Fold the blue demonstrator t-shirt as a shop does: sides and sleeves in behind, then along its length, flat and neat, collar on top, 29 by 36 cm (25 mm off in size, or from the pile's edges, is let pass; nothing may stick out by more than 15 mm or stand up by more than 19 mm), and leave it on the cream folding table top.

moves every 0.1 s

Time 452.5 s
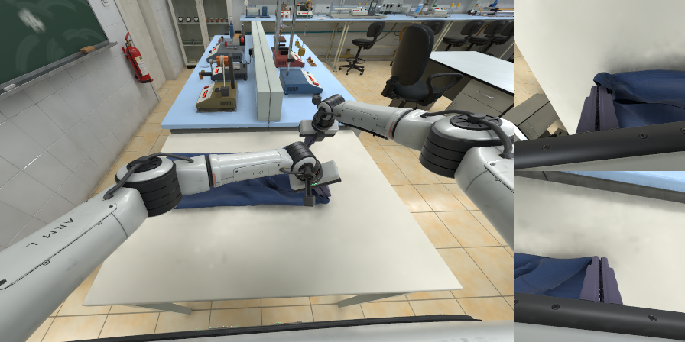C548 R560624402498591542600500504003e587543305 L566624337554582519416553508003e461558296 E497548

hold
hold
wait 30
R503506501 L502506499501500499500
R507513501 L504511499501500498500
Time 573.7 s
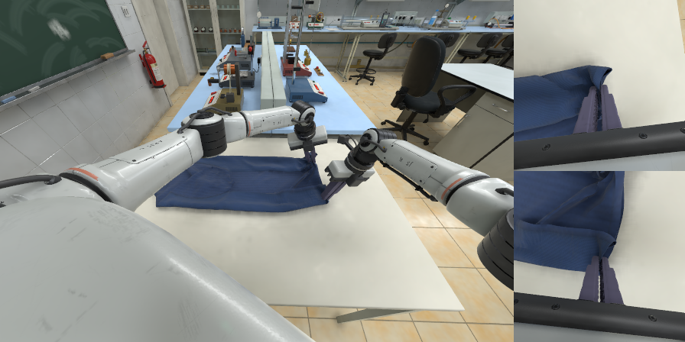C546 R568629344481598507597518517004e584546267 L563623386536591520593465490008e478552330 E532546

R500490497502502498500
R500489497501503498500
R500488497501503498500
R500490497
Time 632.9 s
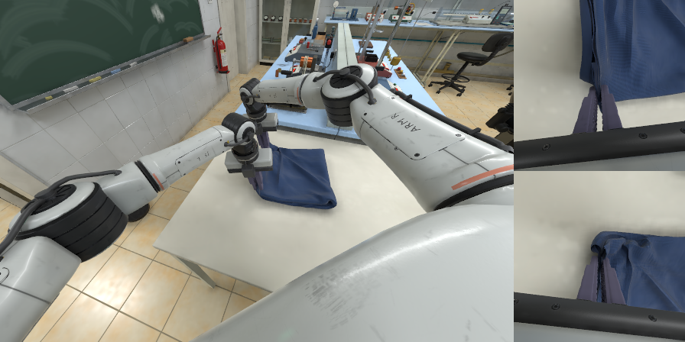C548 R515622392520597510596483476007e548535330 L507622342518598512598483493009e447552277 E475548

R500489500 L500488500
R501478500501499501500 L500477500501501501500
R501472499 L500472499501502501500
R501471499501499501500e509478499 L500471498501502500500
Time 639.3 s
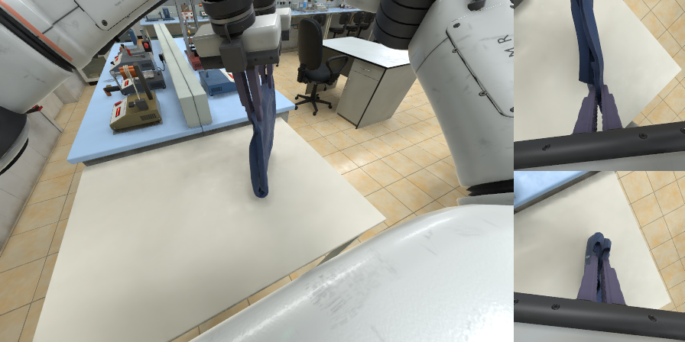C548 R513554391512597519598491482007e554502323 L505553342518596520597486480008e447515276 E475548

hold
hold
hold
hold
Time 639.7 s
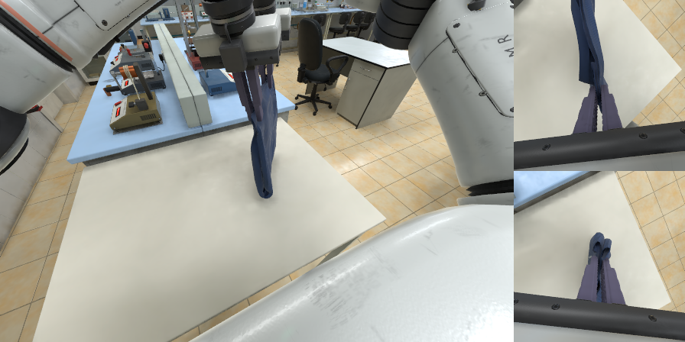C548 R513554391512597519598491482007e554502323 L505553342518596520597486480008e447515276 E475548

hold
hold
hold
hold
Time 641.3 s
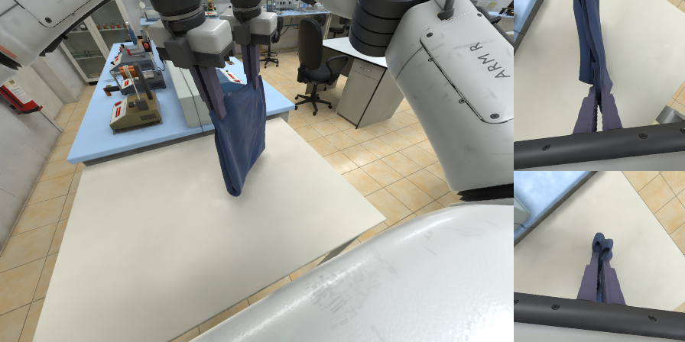C548 R502555391505598519591503460007e546503322 L481553345509598518591499458008e437515275 E475548

R488500498501508504500 L476500504501507504500
R487500498501508504500 L475500505501507504500
R486500498501507504500 L475500505501507504500
R486500499501507504500 L474500505501507505500
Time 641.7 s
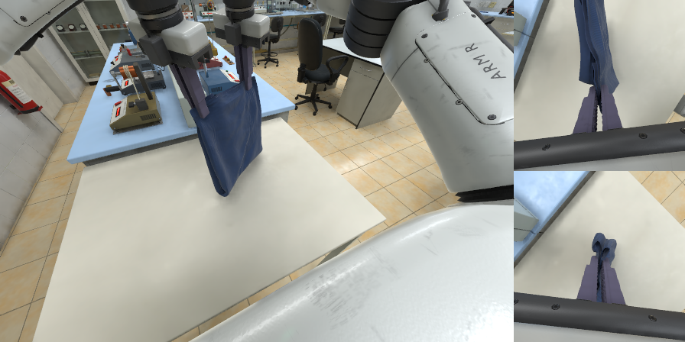C548 R497555390502598520587508451007e544504322 L472553347506598519586504450008e433514273 E475548

R486500498500507504500 L474500505501508505500
R487501498500507504500 L475500506501508504500
R487501498501508503500 L475500506501507504500
R486500498501508503500 L475500506501507505500
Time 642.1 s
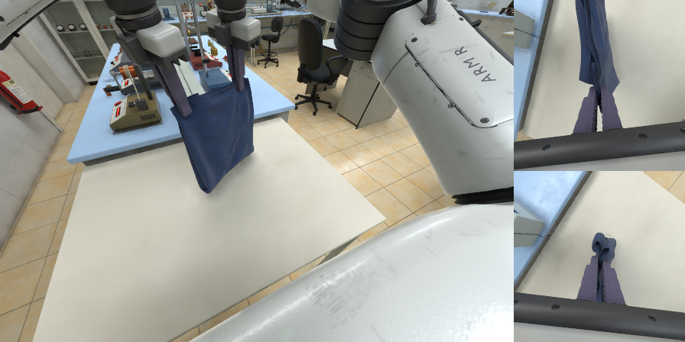C548 R490555389499598521579514440007e541504321 L459553350501598520579512439008e430514272 E475548

R486500497501507504500 L475500506501507505500
R486500497501507504500 L475500506501507504500
R486499498501508504500 L476500507501507504500
R485500497501508504500 L476500507501508504500
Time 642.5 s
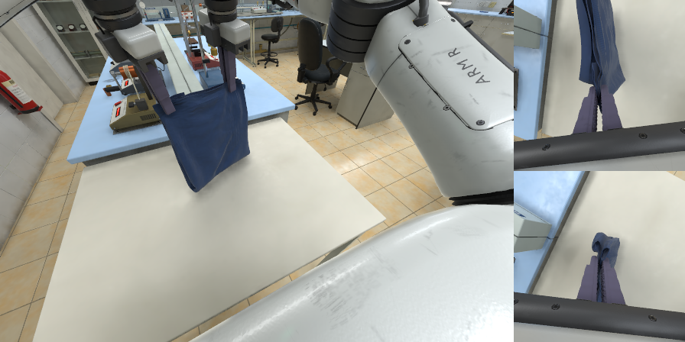C548 R483555388495597522571519432007e538505321 L448554353497598521571517431008e427514271 E475548

R485500497501507504500 L475501507501507505500
R485500497500507504500 L476500506501507505500
R486500497500508504500 L477500506501507504500
R486500496501507504500 L478500507501507504500
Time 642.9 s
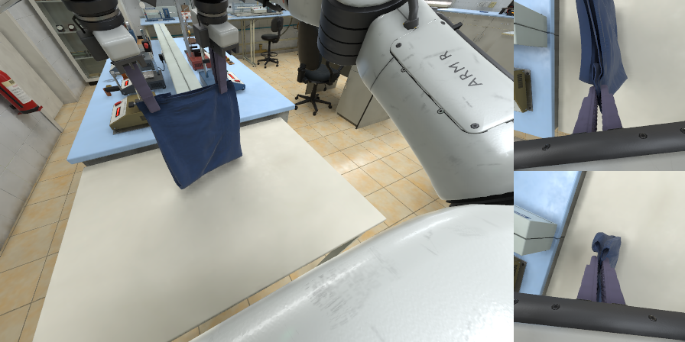C548 R477556387492597524561523425007e535505320 L438554355494597523562522424008e426513271 E475548

R487500497501506503500 L480500507501506504500
R488500497501506503500 L482500506501506504500
R487500496500506503500 L482500506501506504500
R487500496500506503500 L481500506501506503500
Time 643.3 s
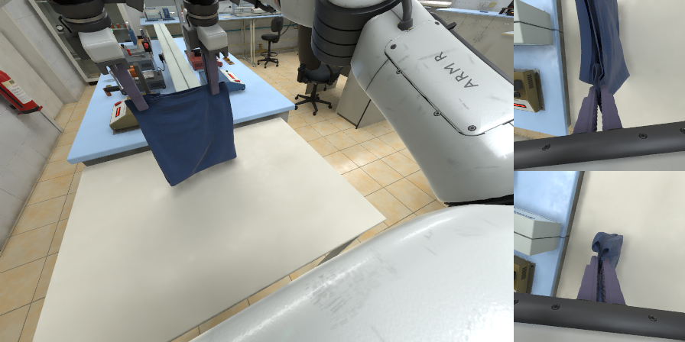C548 R471556385490596525553526420007e533505319 L429554358491596525553526419008e426513271 E475548

R488500497501506503500 L481500506501506503500
R488500497501506503500 L482500506501506504500
R488500497501506503500 L483500506501506504500
R488500497500506503500 L483499506501505504500
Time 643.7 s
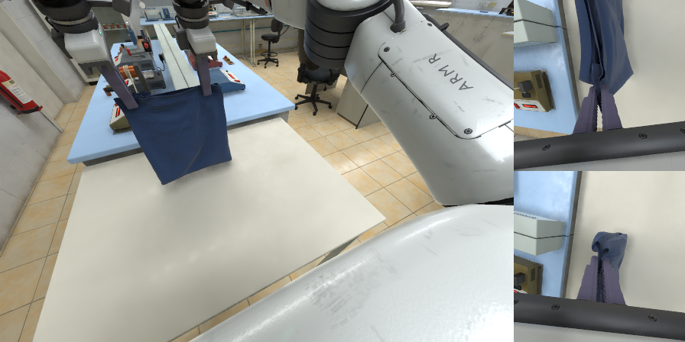C548 R466556384488595527545530416007e530505318 L421554361488596527544530415008e426513271 E475548

R489500497500505503500 L484500506501505504500
R493500498500503502500 L490500504
L496500501500501501500
hold
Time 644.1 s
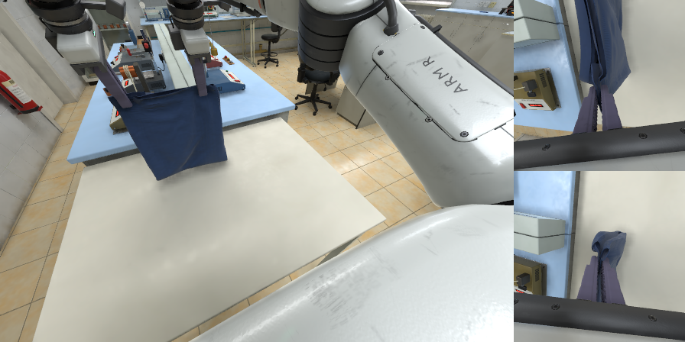C548 R463556383487595528541530414007e528506317 L418554362487595528540531414008e428513271 E475548

R500500500
E503499
E519491
E547476
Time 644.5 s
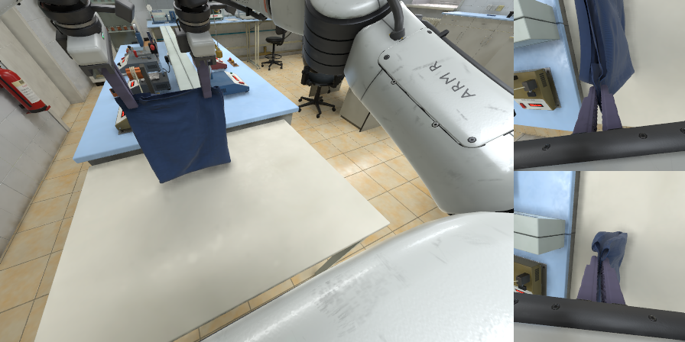C547 R470556385488595528537530412007e532506315 L423555365488595529537531412008e429514274 E477547

E575461
E588454
E578459
E550474
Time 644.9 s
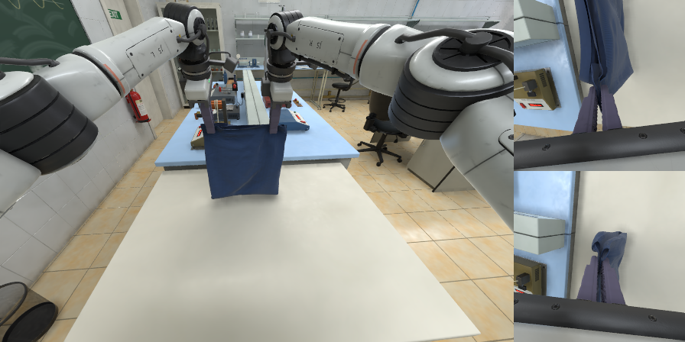C537 R523560386498595530505530405007e559510300 L473558383498595531505531405008e448517296 E497537

hold
hold
hold
hold
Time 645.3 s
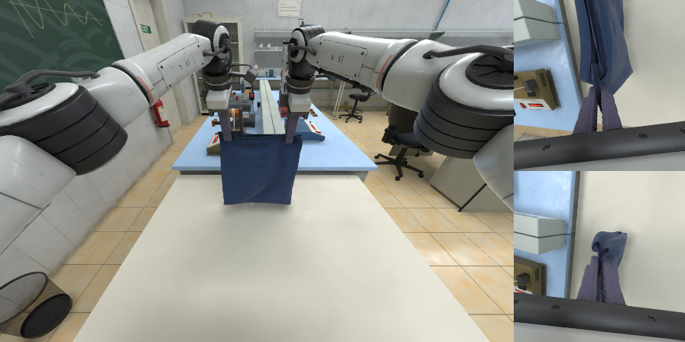C535 R531560384500595530501530405007e562510297 L481559384500595531500531405008e452518298 E500535

hold
hold
hold
hold
R500504497501501500500 L500505497
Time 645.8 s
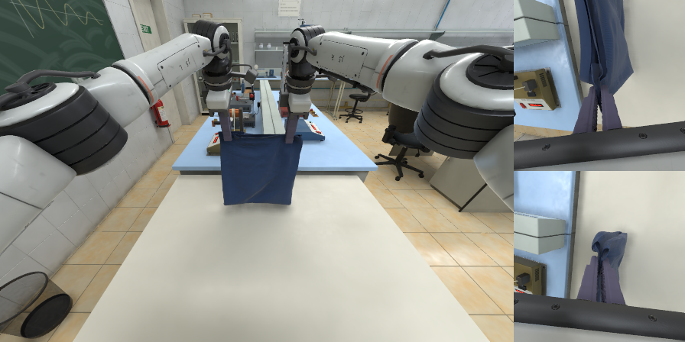C535 R531561384500595531500531405007e562510297 L481559384500595531500531405008e452518298 E500535

R500510494 L500510494
R500512491501500500500 L500513492501500500500
R500513489502500500500 L500515490
R501515485 L499517484502501500500
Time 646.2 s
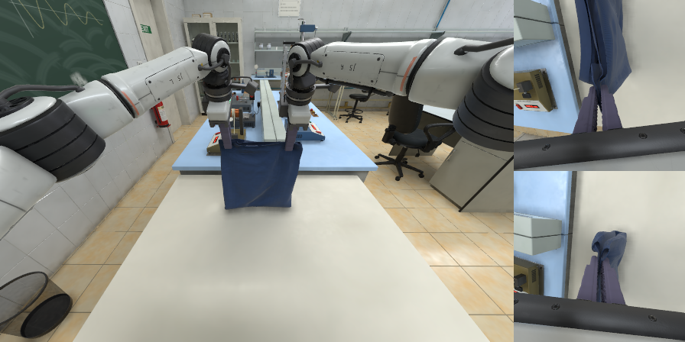C535 R531566380501594533500533406007e571508295 L481565380499594533500533406008e442521299 E500535

R500518480502500501500e525490493 L500519479502501500500
R500519476 L500520476502500499500
R500520473502500500500 L500521474502500499500
R500521474502500500500 L500521474502500500500
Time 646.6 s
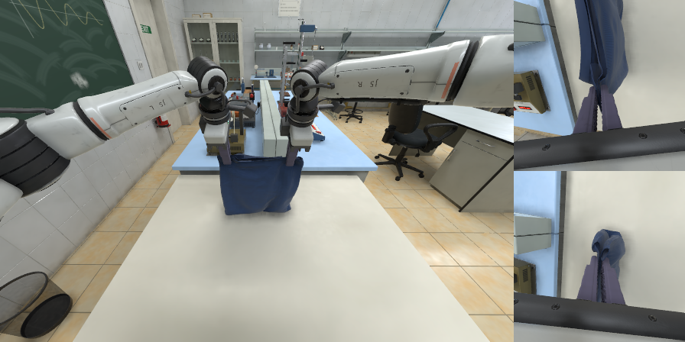C535 R532575370500593537500537407007e582504292 L481574370500593537500537407008e426527298 E500535

R500522474501500500500 L500522474
R500522474501500500500 L500523474502500500500
R500523474502500500500 L500524474502501500500
R499523474503500500500 L500524475502501500500
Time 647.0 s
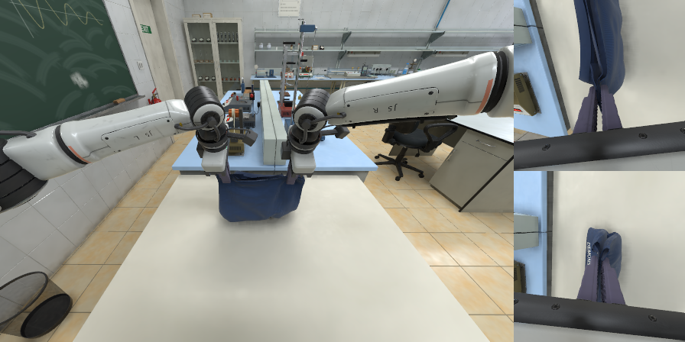C535 R532585358500592540500540408007e589502289 L481584358500592540500540408008e417532296 E500535

R500524474503500500500 L500524475502500500500e485517495
R501524475502500500500 L500524475502500500500e487515495
R498524475501500500500e507508501 L500523476502500500500e489512495
R492521478500498500500e521541512 L499518482502500501500
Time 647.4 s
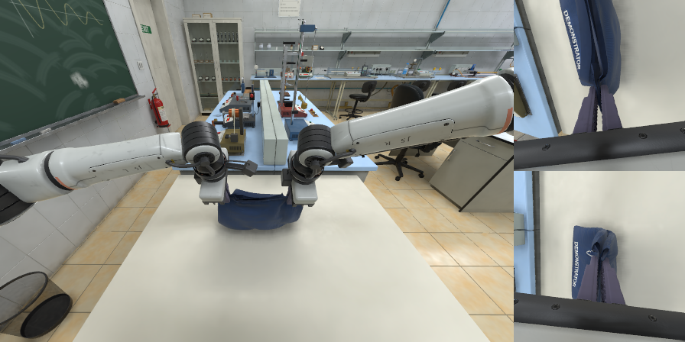C535 R531595347500590543501543410007e592502288 L481594348500590544500544410008e411539294 E500535

R497511488501499500500e534571516 L500511489
R507506496502502500500e527563509 L501508493500500500500
R507505497e515537502 L501507493
R500506493502500500500e508528501 L499507492501500500500
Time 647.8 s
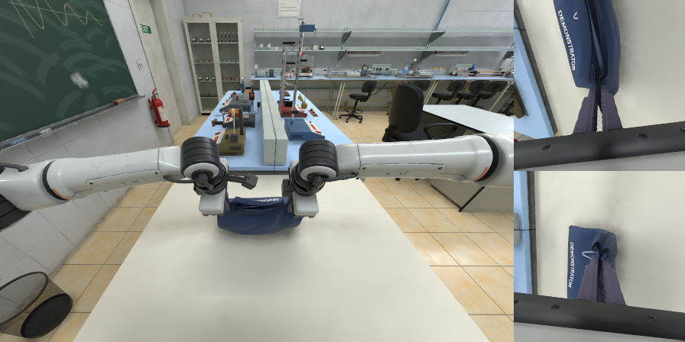C535 R531599344500590544500544410007e602526292 L481598344500590544500544410008e410541293 E500535

R499507492e506529501 L499508492
R500512488501500500500e506540500 L500513488501500500500
R501518483502501500500e506554497 L500517483502500500500e498506498
R501521480503501500500e504557493 L499520479502500500500e495511497
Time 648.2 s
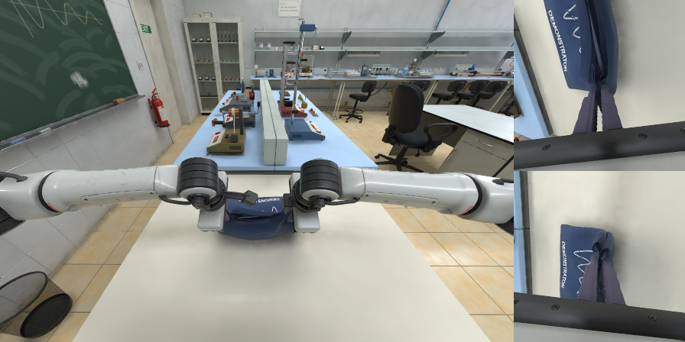C535 R532605338500588547500547412007e605544292 L481604338500588547500547412008e408543292 E500535

R500520479503500500500e502551490 L499521479502501500500e495513496
R499521479502500500500e500545489 L499522479502500500500
R500521480502500500500e499540487 L500521480503500500500
R500520480503500499500e499536486 L500521480
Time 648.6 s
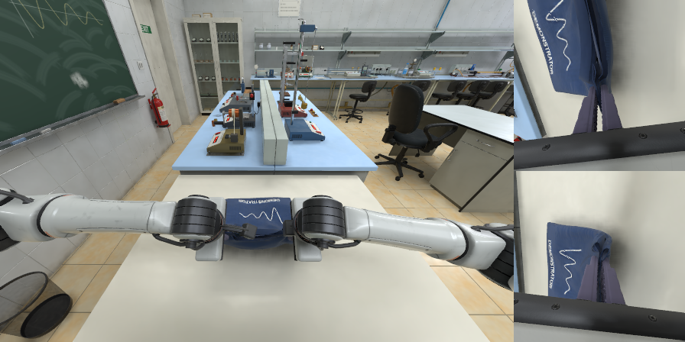C535 R532614329500587550500550413007e606564287 L481614329500587550500550413008e406549290 E500535

R500520480e498532486 L500520481502500500500
R499519482502500500500e499527486 L500519483
R499517485e500521487 L500517485
R500516486e500518488 L500516486
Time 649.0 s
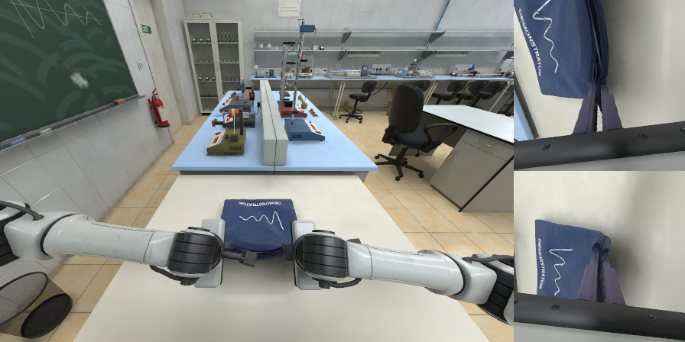C535 R532622322500585552500552415007e605576281 L481622322500586551500551414008e406555289 E500535

R500516486e500516489 L500516486500500501500
R500515487e500515489 L500515487
R500514487e500514489 L500514487
R500510488e500511490 L500511488
